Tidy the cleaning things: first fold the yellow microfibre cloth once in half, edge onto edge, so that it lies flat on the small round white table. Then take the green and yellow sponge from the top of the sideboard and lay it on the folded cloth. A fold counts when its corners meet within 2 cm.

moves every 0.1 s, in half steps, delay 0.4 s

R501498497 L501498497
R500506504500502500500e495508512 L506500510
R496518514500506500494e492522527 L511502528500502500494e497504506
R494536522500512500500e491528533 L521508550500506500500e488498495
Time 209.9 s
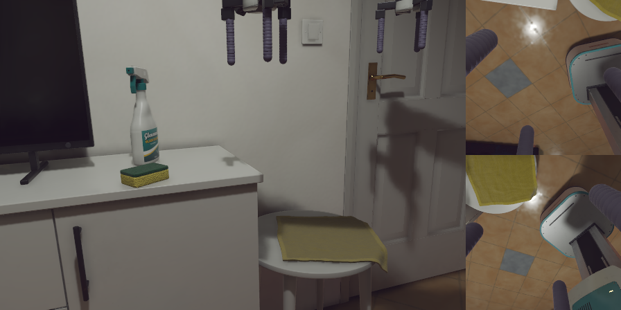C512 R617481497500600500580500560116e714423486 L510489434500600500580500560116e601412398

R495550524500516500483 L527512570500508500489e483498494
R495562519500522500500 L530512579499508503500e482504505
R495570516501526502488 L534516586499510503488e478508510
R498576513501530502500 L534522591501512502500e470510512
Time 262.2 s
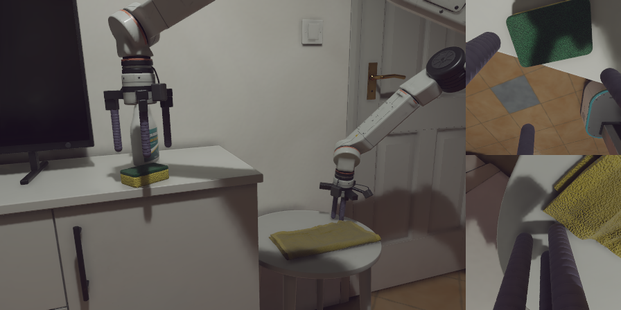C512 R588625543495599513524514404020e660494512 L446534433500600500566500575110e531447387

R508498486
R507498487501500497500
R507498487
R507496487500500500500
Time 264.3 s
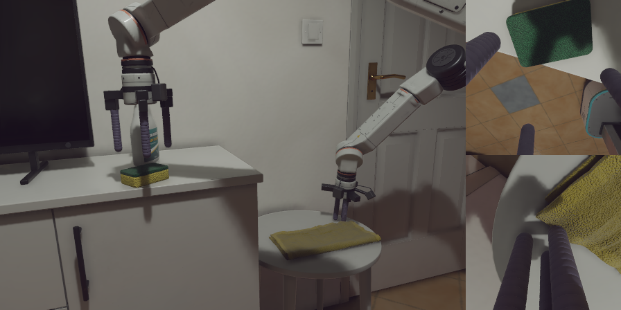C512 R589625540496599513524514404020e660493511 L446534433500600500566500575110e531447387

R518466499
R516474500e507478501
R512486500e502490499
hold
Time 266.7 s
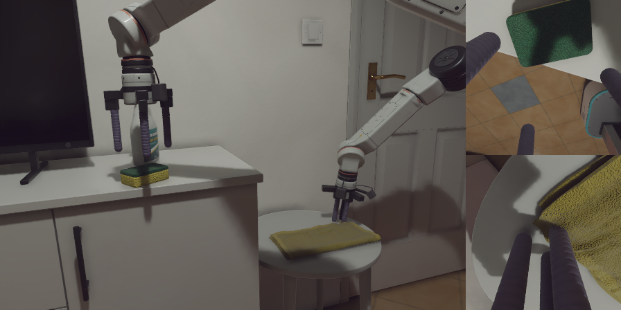C512 R587625536491599509543512410022e663493513 L446534433500600500566500575110e531447387

R499500494
hold
hold
hold
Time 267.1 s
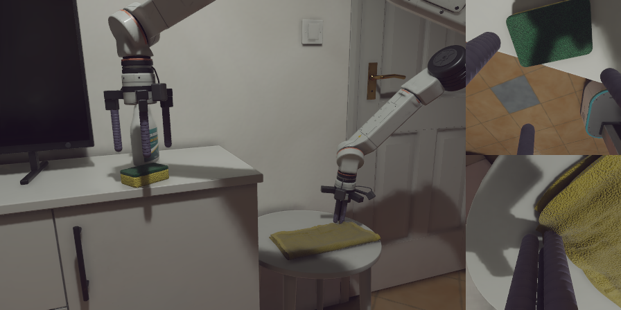C512 R586625534491599509543512411009e661493512 L446534433500600500566500575110e531447387

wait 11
R503488496501500497500
R504476491503500496500
R506470485503500494500
R509470479504500491500
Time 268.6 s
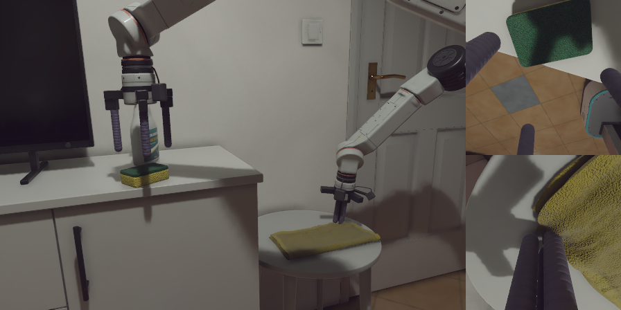C512 R586625534491599509543512410009e661493512 L446534433500600500566500575110e531447387

R509470475504500491500
R512474473504500491500
R516478471503500489500
R516482471504500491500e478478485
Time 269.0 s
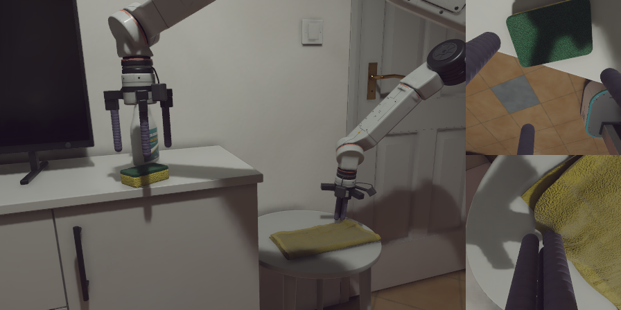C512 R586620531495599511543512411008e660489511 L446534433500600500566500575110e531447387

R515486473503500494500e479484487
R513492479502500495500e488490491
R509496488
hold
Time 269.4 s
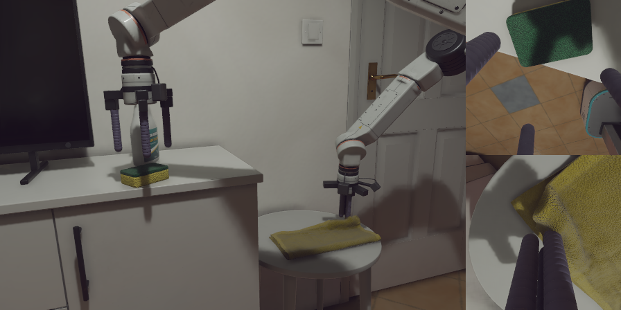C512 R589615525502599514544512411008e656482509 L446534433500600500566500575110e531447387

R502498499
hold
hold
hold
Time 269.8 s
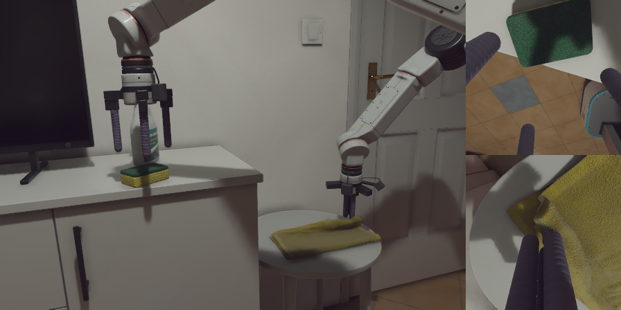C512 R591614521505599516545512411008e654478507 L446534433500600500566500575110e531447387

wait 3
R503500501
R506504506
R508508514
R509510516
R507508512
R504504507
R504500503
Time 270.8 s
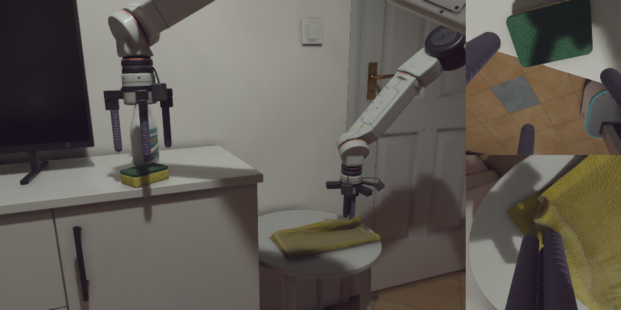C512 R591614522505599516545512411008e654478507 L446534433500600500566500575110e531447387

hold
hold
hold
hold
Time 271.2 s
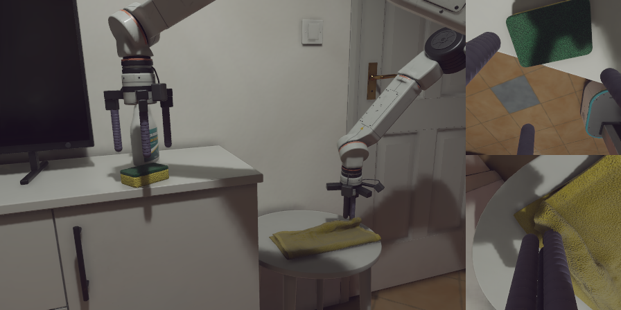C512 R592616525505599515545512411008e655480508 L446534433500600500566500575110e531447387

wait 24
R501508497
R501518497
R501520497
R500518500
R500514504
R499510510
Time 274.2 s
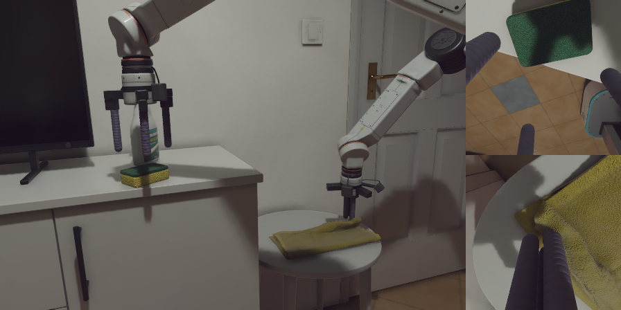C512 R592617525505599515545512411008e655481508 L446534433500600500566500575110e531447387

R497504515
R499500519
R498500522
R499500519500500500518
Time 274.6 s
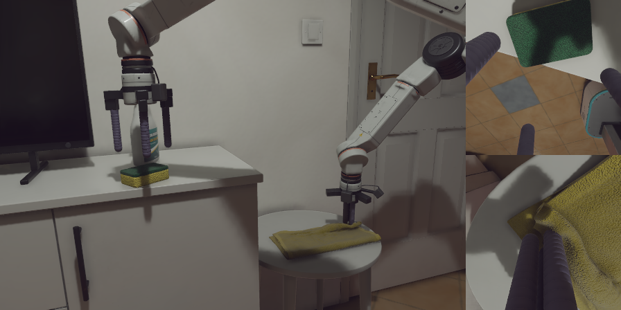C512 R592622525505599515545512411008e654485507 L446534433500600500566500575110e531447387

R500498512
R501496506501500502536
R506492503
R511488503500500500511
